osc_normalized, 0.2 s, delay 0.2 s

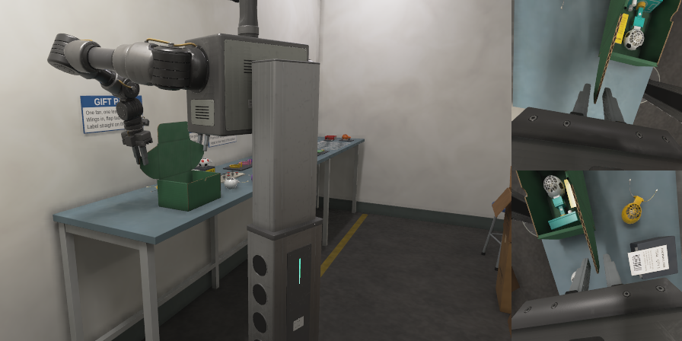R 655 -218 207, -10 26 -96, 94 35 0, 25. L 513 154 206, 8 -21 -97, -94 -35 0, 24. Base. Camera -870 781 457, 74 -65 -20, -66 -75 0

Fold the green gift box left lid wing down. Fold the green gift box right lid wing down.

[-0.001, 0.003, 0.004, 0.000, 0.000, 0.000, 0.70, -0.003, -0.004, 0.003, 0.000, 0.000, 0.000, 0.72, 0.000, 0.000, 0.000]
